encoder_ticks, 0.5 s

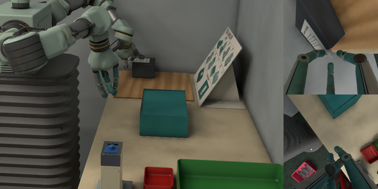R joints 115 69 -96 133 -103 96 -79, 366 -252 215, 14 24 -96, 43 -89 -16, 30, tips 0 34 130, 12 13 155, -16 8 155. L joints 121 64 -148 122 -160 118 -72, 375 536 92, 1 70 -71, -2 -71 -70, 36, tips 0 26 147, 22 -13 147, -22 -13 147. Torso joints 316. Base. Camera 515 -1665 707, -3 94 -34, 100 4 3
3353,2831,952,3564,881,3137,1154,30,0,34,130,12,13,155,-16,8,155,3426,2780,369,3437,228,3387,1224,36,0,26,147,22,-13,147,-22,-13,147,316,0,0,2048

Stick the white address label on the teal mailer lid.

3353,2831,952,3563,881,3137,1154,31,0,35,129,13,13,156,-15,8,156,3437,2807,363,3416,214,3376,1190,36,0,26,147,23,-13,147,-23,-14,147,316,0,0,2048
